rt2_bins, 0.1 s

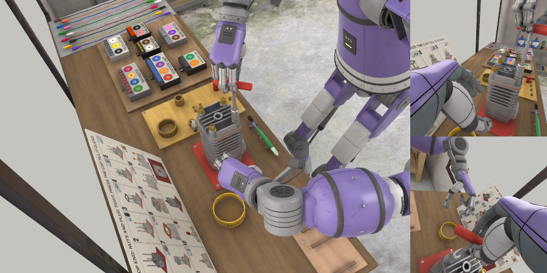R 429 34 336, 3 2 -100, 74 67 4, 16, tips 16 32 123, 23 63 124, 6 64 124, -10 40 65. L 488 178 213, -40 -48 -78, -64 76 -13, 49, tips 15 -15 124, 24 -78 126, 6 -79 125, -10 -41 66. Base. Camera 678 537 891, -18 -57 -80, -89 43 -11

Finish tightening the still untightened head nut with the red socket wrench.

0 128 128 128 128 128 128 198 128 122 130 128 131 129 128 131 130 128 128 129 128 128 128 128 128 128 125 128 128 128 128 128 128 128 128 128 128 128 128 128 128 128
